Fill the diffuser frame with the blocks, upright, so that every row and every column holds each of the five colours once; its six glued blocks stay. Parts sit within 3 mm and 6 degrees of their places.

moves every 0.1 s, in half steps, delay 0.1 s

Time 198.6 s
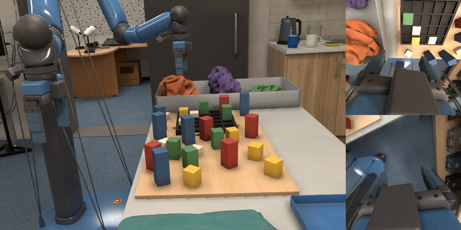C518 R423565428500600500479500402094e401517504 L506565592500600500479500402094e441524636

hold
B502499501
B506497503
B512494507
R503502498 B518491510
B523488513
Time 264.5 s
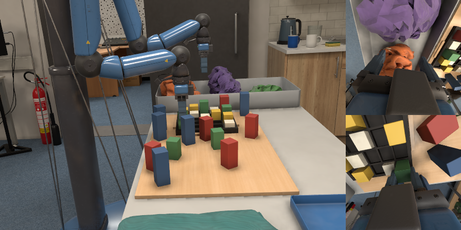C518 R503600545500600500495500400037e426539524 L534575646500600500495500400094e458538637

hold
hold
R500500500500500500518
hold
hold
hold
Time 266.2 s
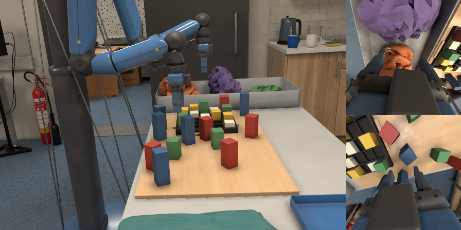C518 R499584520501600501482501402055e420538528 L534575646500600500495500400094e458538637

R480514390498516501500
R481526398498516501500
R483544415498514501500
R489546443496508502500
R494532474
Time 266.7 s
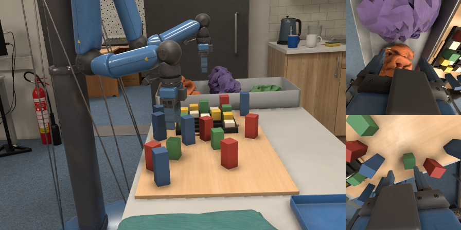C518 R494590493501600501468502405055e425539532 L534575646500600500495500400094e458538637

R497518495
hold
hold
hold
hold
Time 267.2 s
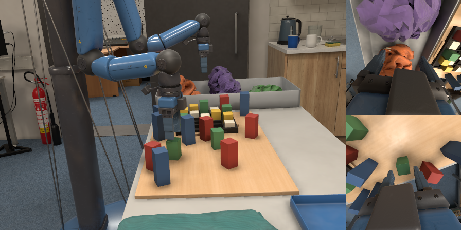C518 R493595490500600500467500406055e426539532 L534575646500600500495500400094e458538637

R500510500
R500524500
R500536500
R500542500
R500528500
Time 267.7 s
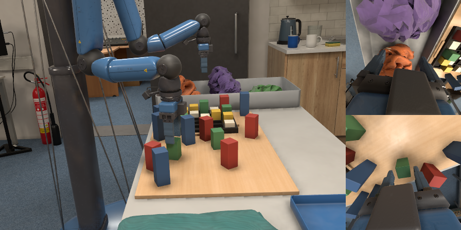C518 R493600490500600500467500406055e426539532 L534575646500600500495500400094e458538637

hold
hold
hold
hold
R498500501500502500460
R500500500500502500460
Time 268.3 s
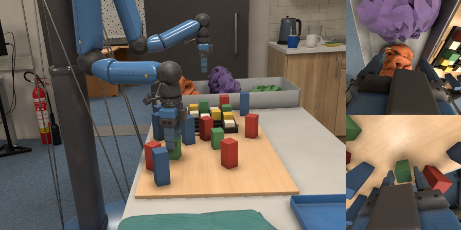C518 R493604490500600500467500406055e426539532 L534575646500600500495500400094e458538637

R500498500500500500460
R500498500500498500460
R500500500500500500462
hold
R500478500
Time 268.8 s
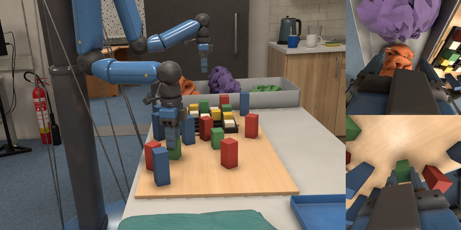C518 R493604490500600500466500406037e426539532 L534575646500600500495500400094e458538637

R501442502
R503414512500498500500
R507402525500496500500
R514406544503494501500
R522420567503492501500
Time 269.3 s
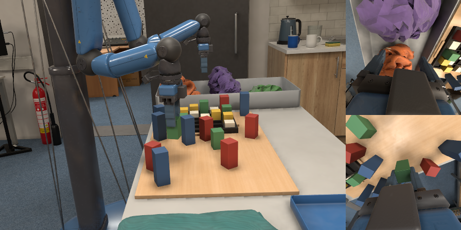C518 R495584494500600499468500405037e425539532 L534575646500600500495500400094e458538637

R528442584499490498500
R534464597499488494500
R535484603502486495500
R534498606503486497500
R534506607503486501500
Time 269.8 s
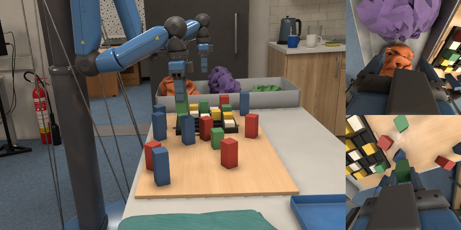C518 R503573519503600499479500402037e425539528 L534575646500600500495500400094e458538637

R536512607503486503500
R535516605502488504500
R534520606502488504500
R528524593502488504500
R522526571501490502500
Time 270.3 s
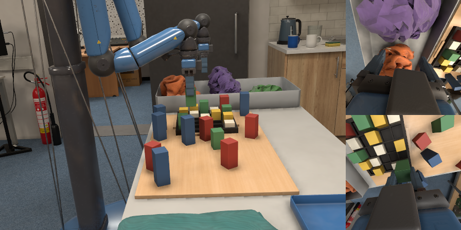C518 R512577547500600499491499400037e436539527 L535575646500600500495500400094e458538637

R514526544
R506520517502498499500
R501512502
R499506498
hold
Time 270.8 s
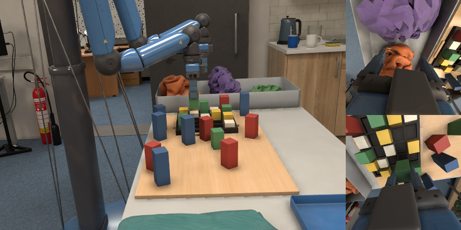C518 R515582555500600500495500400037e441539529 L534575646500600500495500400094e458538637

hold
hold
R500528500
R498558501
R498568501
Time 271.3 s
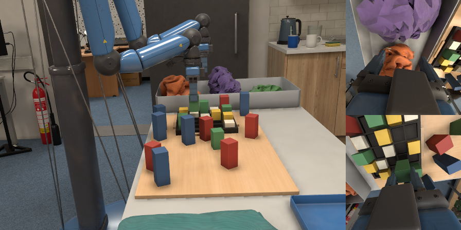C518 R515587555500600500495500400037e440539529 L534575646500600500495500400094e458538637

R500564500
R500552500
R500536500
R500516500
R500504500
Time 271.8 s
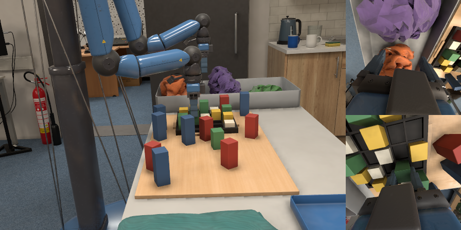C518 R515601555500600500495500400037e439539528 L534575646500600500495500400094e458538637

hold
hold
R500502500500500500518
hold
hold
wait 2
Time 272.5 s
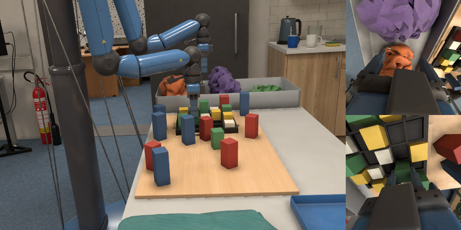C518 R515602555500600500495500400044e440539528 L534575646500600500495500400094e458538637

hold
R500492500
R500466496
R504442485500498500500
R515446451500496500500
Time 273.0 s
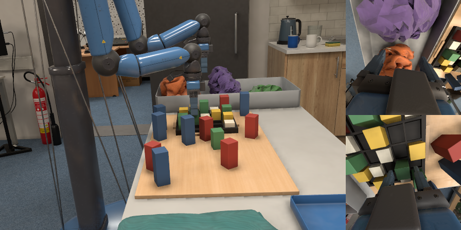C518 R515597554500600500495500400055e439539528 L534575646500600500495500400094e458538637

R527464417500492500500
R532482399500490500500
R534492394500490500500
R534498392498490501500
R533502394498490501500
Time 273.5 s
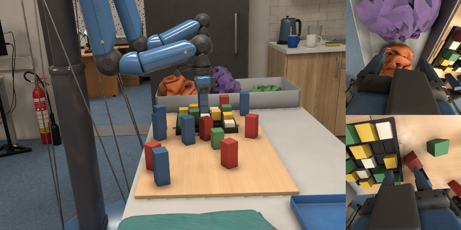C518 R523589530500600501503501400055e442539527 L534575646500600500495500400094e458538637

R533506394498488501500
R532510399497490499500
R522516428497494499500
R513518461498496501500
R506518484
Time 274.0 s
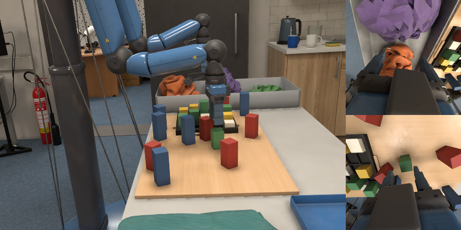C518 R530592506500600501511501401055e452538523 L535575646500600500495500400094e458538637

R500516496
hold
R500502500
hold
R500500500
R500502500
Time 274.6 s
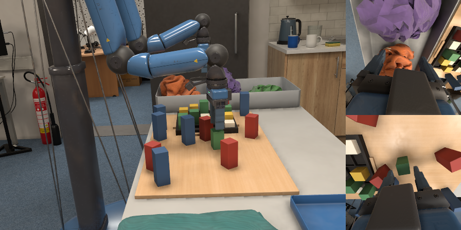C518 R531595505500600500512500401055e453538522 L534575646500600500495500400094e458538637

R500510500
R500520500
R498528501
R500530500
R500520500
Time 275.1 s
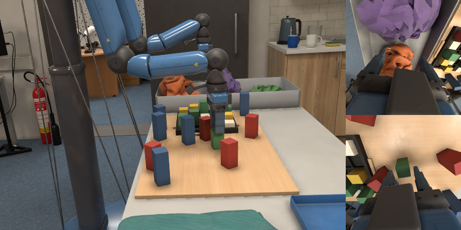C518 R531599505500600500511500401055e453538522 L534575646500600500495500400094e458538637

hold
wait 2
R498498501500500500460
R500498500500500500460
R500500500500500500460
hold
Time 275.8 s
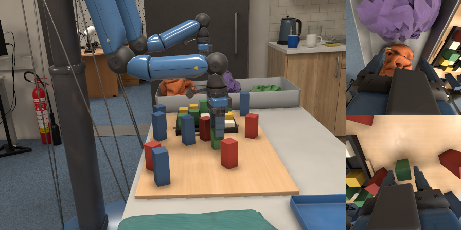C518 R531602505500600500511500401055e453537522 L534575646500600500495500400094e458538637

hold
R500500500500500500460
R500500500500500500490
R500500500500500500490
R501478502500500500490
R500438504
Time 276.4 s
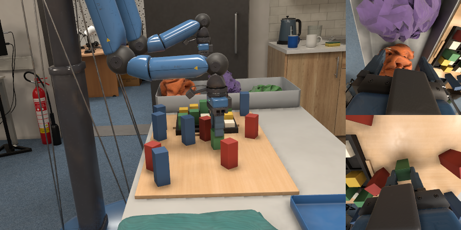C518 R531602505500600500511500401037e453537522 L534575646500600500495500400094e458538637

R500410515
R503400530500502500500
R506406550500504500500
R507420572501504502500
R508442589502506499500
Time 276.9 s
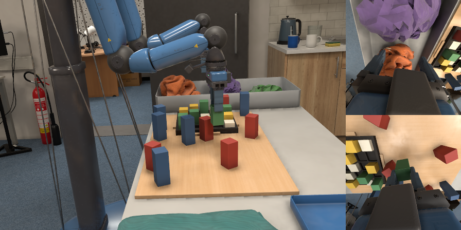C518 R531579511501600500510499401037e454537524 L534575646500600500495500400094e458538637

R511462601502508495500
R512478607502508495500
R512490611503508497500
R510498612503506501500
R510504612501506506500
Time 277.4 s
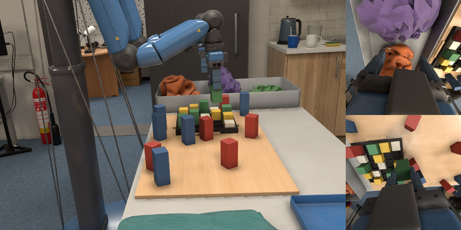C518 R534570536503600500504500400037e457537529 L535575646500600500495500400094e458538637

R510508612501508506500
R512510611501508502500
R510514601500508500500
R507518583502506499500
R506520555502504499500
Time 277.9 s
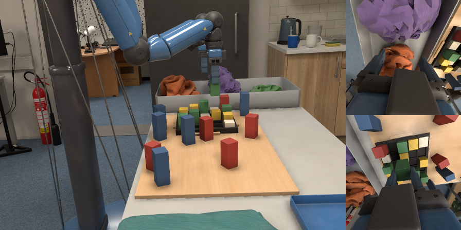C518 R537572569500600499496499400037e466533540 L535575646500600500495500400094e458538637

R502518523
R500512504
hold
hold
hold
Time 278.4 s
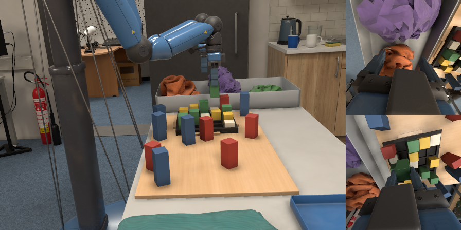C518 R538576576500600500494500400037e467532542 L534575646500600500495500400094e458538637

R500538500
R500576500
R499588498
R499582498
R499564498
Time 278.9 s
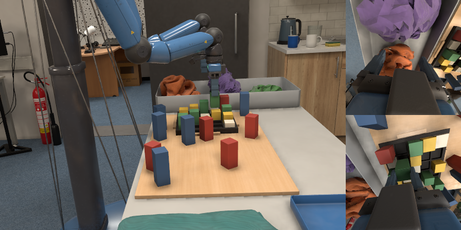C518 R538590576500600500494500400037e466533542 L534575646500600500495500400094e458538637

R498540501
R498518501
hold
R500500500
hold
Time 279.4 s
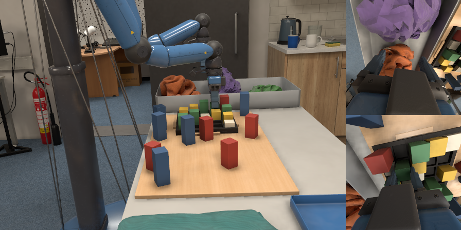C518 R538600576500600500494500400037e466533542 L534575646500600500495500400094e458538637

R500500500500500500518
hold
hold
hold
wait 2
R499492498
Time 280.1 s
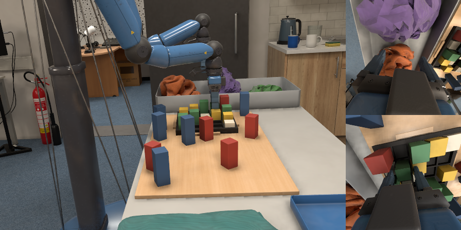C518 R538600576500600500494500400055e466533542 L534575646500600500495500400094e458538637

R501456497
R506424489500502500500
R522430457500512500500
R537456423501522502500
R547480407501528502500
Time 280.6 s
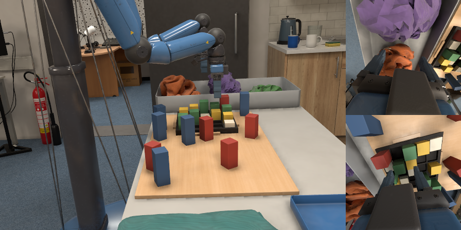C518 R541586569501600500488500401055e466533540 L534575646500600500495500400094e458538637

R551496401500528500500
R551504401498528501500
R549510402498528501500
R549510402499528498500
R548510405499528498500
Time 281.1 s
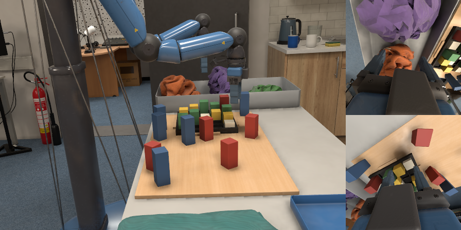C518 R554586545500600500464500407055e475530533 L535575646500600500495500400094e458538637

R544510414499524498500
R537510428498520501500
R522512457498512501500
R507512486499504498500
R498508501
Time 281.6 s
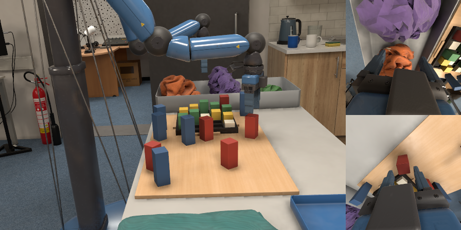C518 R565590524499600500446500416055e485524526 L535575646500600500495500400094e458538637

hold
hold
R500500500
R500502500
R500510500
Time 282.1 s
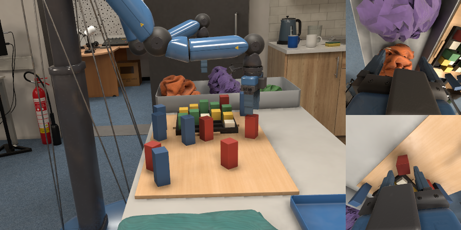C518 R564591524500600500446500416055e485524526 L534575646500600500495500400094e458538637

R500522500
R500534500
R500542500
R500528500
hold
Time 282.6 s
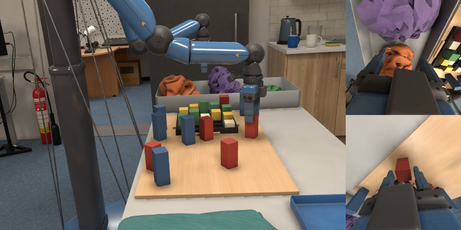C518 R565599524500600500446500416055e486523526 L534575646500600500495500400094e458538637

hold
hold
R498500501500500500460
R498500501500500500460
R500500500500500500460
R500498500500500500460
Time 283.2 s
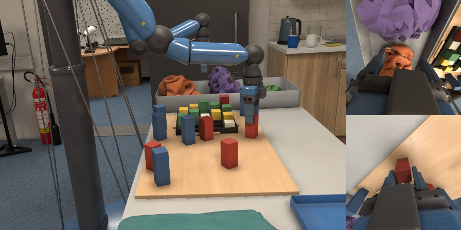C518 R564599524500600500446500416040e486523526 L534575646500600500495500400094e458538637

R500498500500500500490
R500500500500500500490
R497480503500500500490
R492444510500496500500
R477428526500488500500
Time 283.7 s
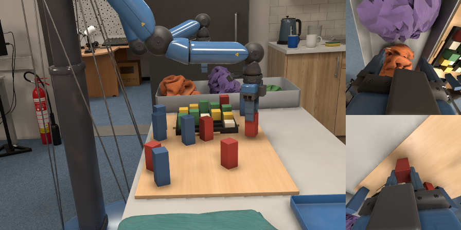C518 R564596524500600500446500416037e486524526 L535575646500600500495500400094e458538637

R454430548500476500500
R437444564500468500500
R433462573501464502500
R432472576499462503500
R431476574499462503500
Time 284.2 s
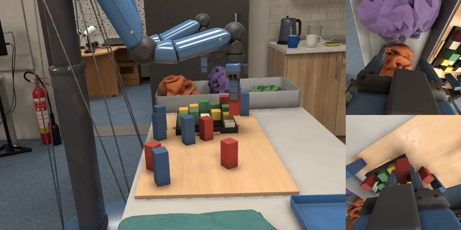C518 R550580540501600500470500404037e472531530 L534575646500600500495500400094e458538637

R438480566501466502500
R451486551501474502500
R469494532501482502500
R487506515
R497510503
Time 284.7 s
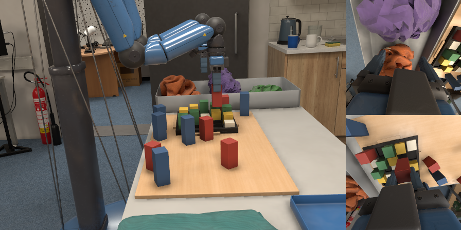C518 R537577554500600500495500400037e462535534 L534575646500600500495500400094e458538637

hold
hold
hold
hold
R500528500
R500560500
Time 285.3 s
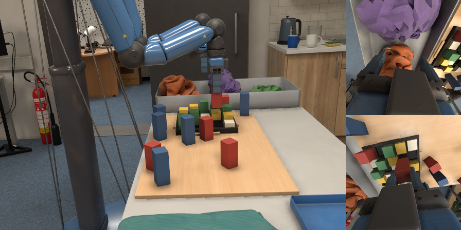C518 R537578554500600500495500400037e461535534 L534575646500600500495500400094e458538637

R500570500
R500564500
R498550501
R498536501
R498518501
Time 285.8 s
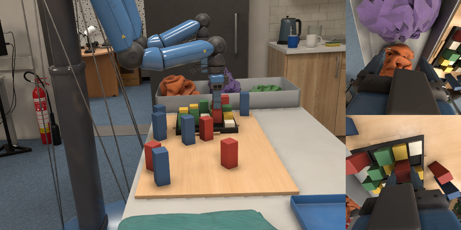C518 R537595554499600500495500400037e460536533 L535575646500600500495500400094e458538637

R500504500
hold
hold
R500500500500500500518
hold
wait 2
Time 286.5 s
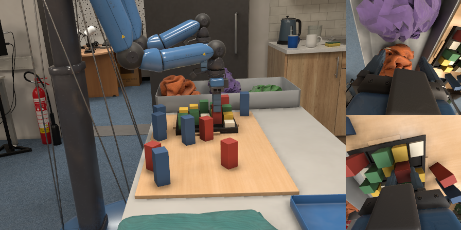C518 R537597554500600500495500400037e460536533 L534575646500600500495500400094e458538637

hold
hold
hold
hold
R500478496
R499440487499498498500
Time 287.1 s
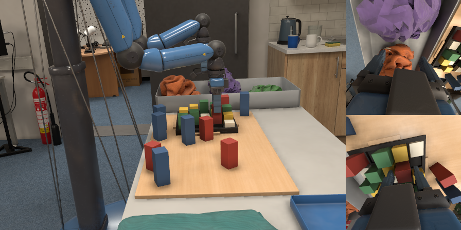C518 R537597554500600500495500400055e460536533 L534575646500600500495500400094e458538637

R498432463501492497500
R498454424500486496500
R499478397499482494500
R497492389500480496500
R497498389499480494500
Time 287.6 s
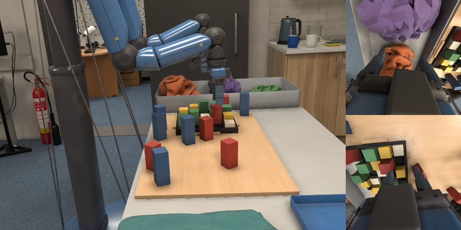C518 R537584536504600501506500400055e456537529 L534575646500600500495500400094e458538637

R497504389499480494500
R497506389499480494500
R498506391501480493500
R498508391501480493500
R497508389499480494500
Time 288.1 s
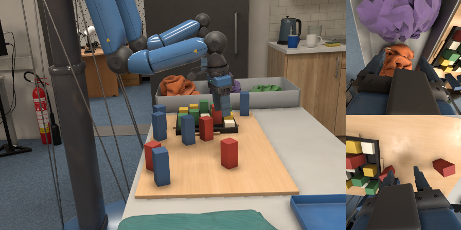C518 R536585505510599504526501403055e453538523 L534575646500600500495500400094e458538637

R497508389499478494500
R497508389502478495500
R499508397502482495500
R497506409500484496500
R497508435500488496500
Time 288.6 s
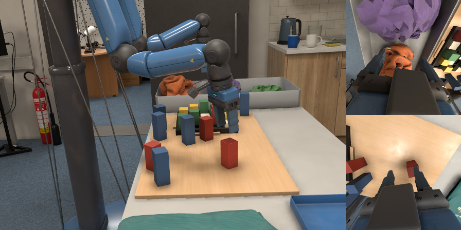C518 R535588476514599508544501410055e458535513 L534575646500600500495500400094e458538637

R498512472
R500512496
hold
hold
hold
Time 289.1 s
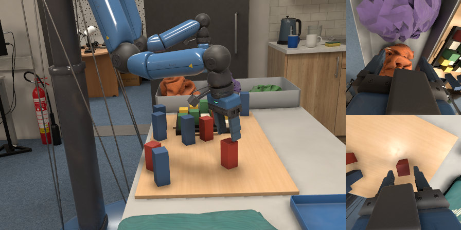C518 R535590470516598509547500412055e460534510 L534575646500600500495500400094e458538637

hold
R500510500
R498522501
R498530501
R500530500
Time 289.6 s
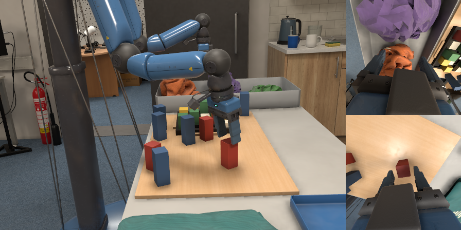C518 R535594470516598509547500412055e460534510 L534575646500600500495500400094e458538637

R500518500
hold
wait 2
R500500500500500500460
R500500500500500500460
R500498500500500500460
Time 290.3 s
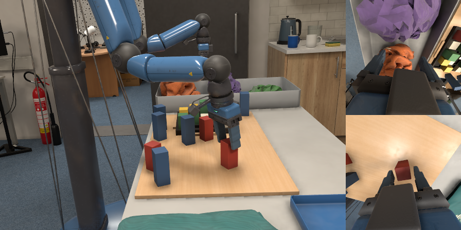C518 R535597470516598509547500412055e460534510 L534575646500600500495500400094e458538637

R500498500500500500460
R500500500500500500490
R500500500500500500490
R500476504500500500490
R496438511500502500500
